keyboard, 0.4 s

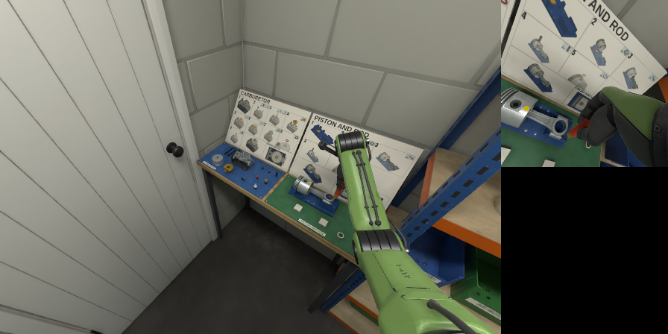R 336 562 487, -9 96 -25, 74 23 63, 8, tips 15 35 124, 23 58 125, 6 58 125, -10 43 56. Base. Camera 703, 0 69 72, 100 0 0

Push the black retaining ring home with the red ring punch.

> d49 f27 s39 k2 e2 l6 x8
